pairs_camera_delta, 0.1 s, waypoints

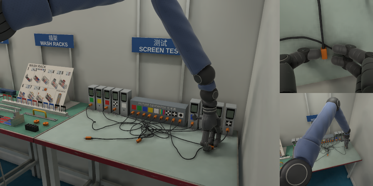R 334 255 1007, 12 96 27, 64 -28 71, 22, tips 0 -23 159, 15 22 160, -15 22 160. Base. Camera 543, 2 -95 -30

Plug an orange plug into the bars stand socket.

position x=+0 y=-3 z=-2 rotation rx=+0.0 ry=-1.0 rz=-0.2 thumb thumb_x=+0 thumb_y=-1 thumb_z=+0 index index_x=+0 index_y=+0 index_z=+0 middle middle_x=+0 middle_y=+1 middle_z=+0 | base forward=+0 left=+0 turn_left=+0.0
